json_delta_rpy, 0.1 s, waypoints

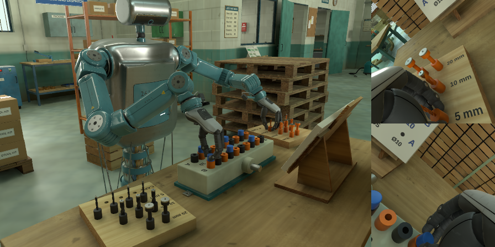R 597 -185 916, 0 0 -100, 100 -10 0, 11, tips 15 34 124, 24 61 125, 5 59 125. L 510 377 848, 0 0 -100, -97 -24 0, 12, tips 15 -33 124, 24 -60 125, 6 -59 124. Base. Camera 1075 -812 1238, -65 71 -28, 74 67 -2

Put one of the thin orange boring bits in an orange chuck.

{"right": {"position": {"x": -0.1, "y": -0.2, "z": 0.1}, "rotation": {"roll": 0.2, "pitch": -0.1, "yaw": 0.0}, "grip": 0.14, "thumb": {"thumb_x": 0.0, "thumb_y": -1.5, "thumb_z": 0.1}, "index": {"index_x": 0.0, "index_y": 1.3, "index_z": 0.1}, "middle": {"middle_x": 0.0, "middle_y": 1.6, "middle_z": 0.0}}, "left": {"position": {"x": 6.7, "y": -7.4, "z": 30.0}, "grip": 0.00, "thumb": {"thumb_x": 1.1, "thumb_y": -11.5, "thumb_z": -2.9}, "index": {"index_x": -0.9, "index_y": 6.2, "index_z": -1.7}, "middle": {"middle_x": 0.0, "middle_y": 4.0, "middle_z": -1.0}}, "base": {"forward": -0.1, "left": 0.0, "turn_left": 0.0}}
